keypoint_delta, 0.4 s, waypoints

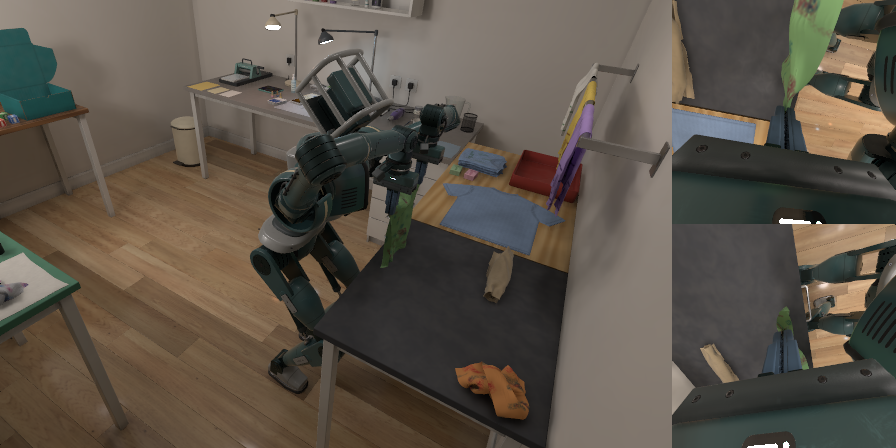R 192 580 934, -1 100 -3, -86 1 51, 2. L 307 581 1128, -3 100 -7, -86 1 51, 3. Base. Camera 1592, 4 57 82, 100 -6 0

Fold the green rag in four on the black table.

R500500500496500502504500498 L500500500496500503504500498 B500500500
